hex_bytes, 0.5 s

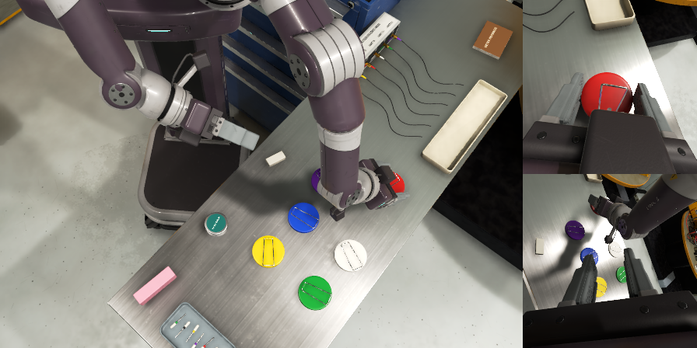R -24 691 381, 82 56 -11, 40 -70 -60, 37. L 296 909 391, 66 67 33, 43 2 -90, 69. Camera 953, 1 91 41, 100 -1 0

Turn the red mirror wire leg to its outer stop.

8008008008008008009B67337FA8CC8797E7742603
